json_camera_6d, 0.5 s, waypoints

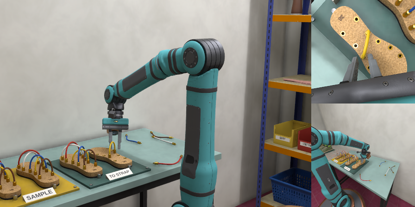R -175 185 1815, -1 99 -11, -99 -2 -15, 24. Camera 627, 1 -98 -21
{"arm": {"position": [-0.175, 0.185, 1.815], "rotation": [0.156, -0.106, -0.982, -0.988, -0.024, -0.154], "gripper": 0.024}}

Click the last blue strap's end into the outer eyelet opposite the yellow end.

{"arm": {"position": [-0.165, 0.148, 1.940], "rotation": [0.454, 0.295, -0.841, -0.887, 0.056, -0.459], "gripper": 0.024}}
